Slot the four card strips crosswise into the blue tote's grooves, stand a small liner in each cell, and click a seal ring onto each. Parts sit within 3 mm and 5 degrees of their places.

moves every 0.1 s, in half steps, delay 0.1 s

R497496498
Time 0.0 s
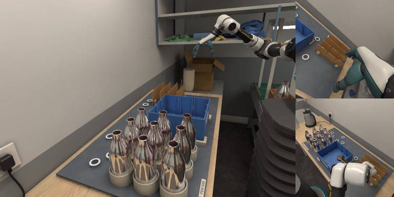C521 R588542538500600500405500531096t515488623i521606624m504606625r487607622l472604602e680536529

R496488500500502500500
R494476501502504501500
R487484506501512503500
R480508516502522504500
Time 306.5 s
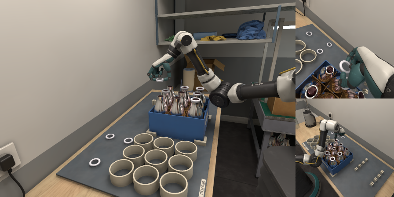C521 R512560456498599486401500516020t516523606i517572607m506543572r490541564l479540558e584574441

R501518484
hold
hold
Rt499500500
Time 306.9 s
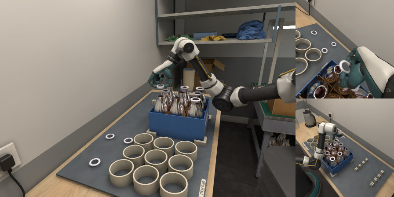C521 R512566452498599485401500514020t517522606i517572607m506543572r490541564l479540558e587578441

hold
R502504497
R503518492
R502532489
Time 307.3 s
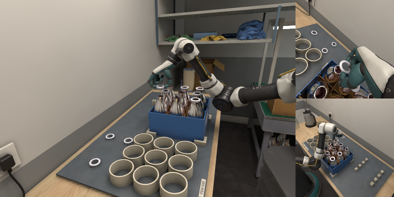C521 R512566452498599485401500514020t516522606i517572607m506543572r490541564l479540558e587578441

R501540487502500501500
R500538488
R503530492
R502516497
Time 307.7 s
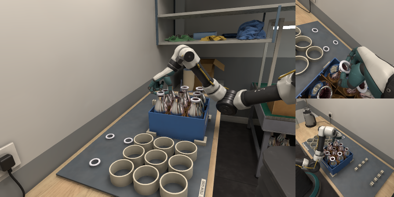C521 R512574450498599485401500514020t516522606i517572607m506543572r490541564l479540558e592582440

hold
hold
hold
hold
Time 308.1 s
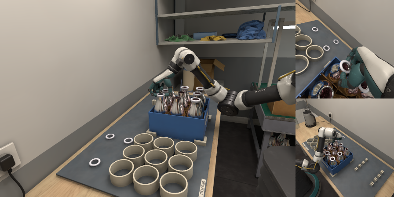C521 R512576450498599485401500514020t516522606i517572607m506543572r490541564l479540558e593584440

hold
Rt500498500i500502500
Rt499496500i499504500
hold
Rt500497500i500502500
Rm500500501r500500501l500500501
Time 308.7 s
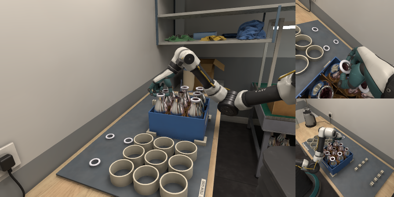C521 R512576450498599485401500514025t516519606i516575607m506543572r490541564l479540558e593584440

hold
Rm500500501
hold
Rr500500501
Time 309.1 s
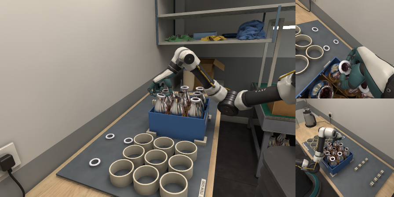C521 R512576450498599485401500514026t516518606i516576607m506543574r490541566l479539559e593584440

hold
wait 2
R499500497
R499502497
R499502497
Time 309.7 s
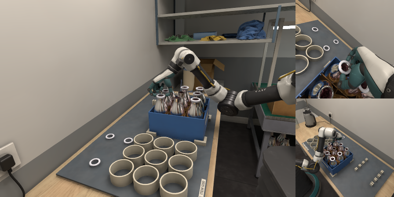C521 R512576450498599485401500514026t516518606i516576607m506543574r490541566l479540559e593584440

hold
hold
hold
hold
R499488497t500498501i500503501
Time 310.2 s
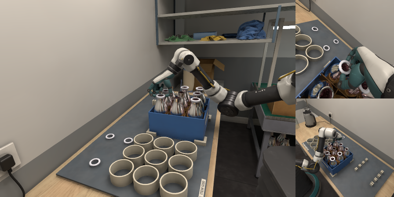C521 R512577450498599485401500514026t516518606i516576607m506543574r490541566l479540559e593584440

R499482497
R500476496
R502478497
R502484497
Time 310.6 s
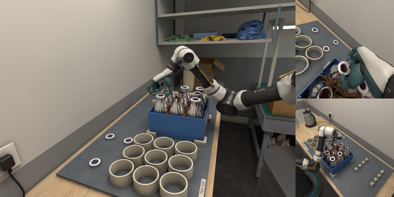C521 R512574450498599485401500514030t516516607i516578608m506543574r490541566l479540559e592583440

hold
hold
Rt500503499i500494499
R500498496t501511499i501488500
Ri501491500
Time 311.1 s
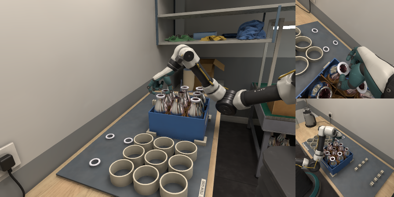C521 R512573450498599485401500514026t516518607i516575608m506543574r490541566l479540559e591582440

Rt500503499i500500499r500500499
Rt500498500i500497500r500499500
R501498498t500498500
Rt500502500
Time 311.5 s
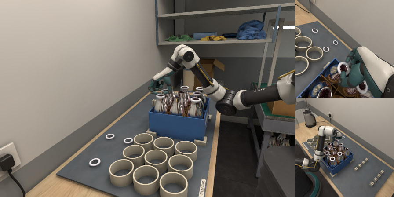C521 R512573450498599485401500514017t517523606i517569608m506543574r490540566l479540559e591583440

Rt500504500m500501501
R502498497
R502500497t500501500i500497499m500501500r500501499
R502506497t501502500i500500499r500501500
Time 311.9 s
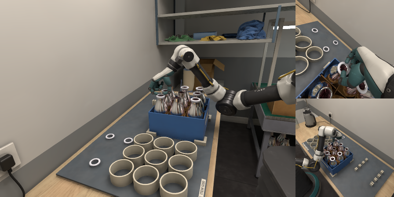C521 R512574450498599485401500514013t517527606i517566608m506544574r490540566l479540559e591583440

R501512498t500501499i500498499
R501518498t501501500i500501501m500499500
R498526499i500501501
R497532501t500500502
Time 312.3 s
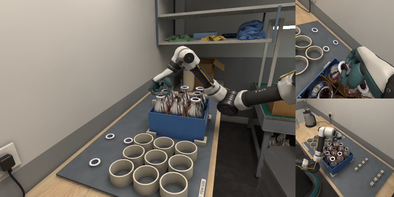C521 R512575450497599486401499514011t518528605i518565607m507544574r490541566l479540559e592583440

R496538502i499502502
hold
Rt499498503i499502502
R492502502500500500500t500500502i500499501r500500499
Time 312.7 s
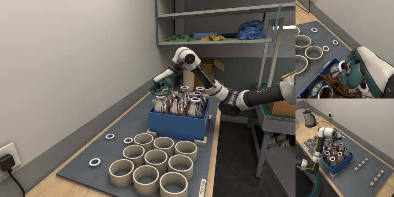C521 R512575451496599486401498514010t518530603i518566606m507543574r490541566l479540559e593584440

Rt500502502i500497500m500500497r500500497l500500498
R496502500500500500500t500504500i501495499
R500504496i501495499m500500497r500500497l501500497
Rt500502501m500500497r500500497
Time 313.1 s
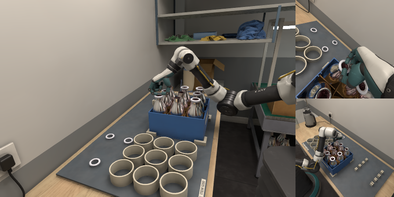C521 R511575451496599486401498514004t518533603i518563606m507543571r491541563l479540557e592583440

Ri500498500m500500497l501501498
R500500496t500494503i499505502m500500504r499500503l500500503
Rt499492504r499501504
R501498498t499492504
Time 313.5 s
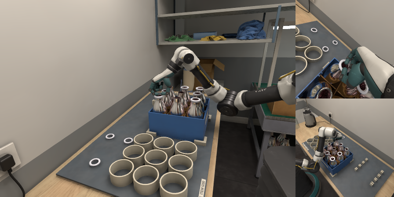C521 R511575451496599486401498514005t518533603i518563607m507543571r490540563l479540557e592583440

R502494497t499493504r500500502
R503486495498500499500t499494503
R503482492499500497500r500499501
R503480492t500501500
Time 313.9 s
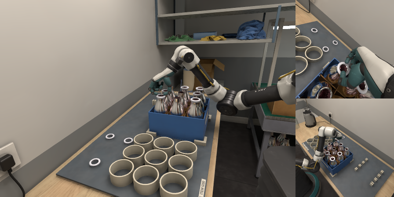C521 R512574451497599486401499514015t517524608i518566608m507543574r490541566l479540559e592583440

R504486493t501503499
R503490495t501504498
hold
hold
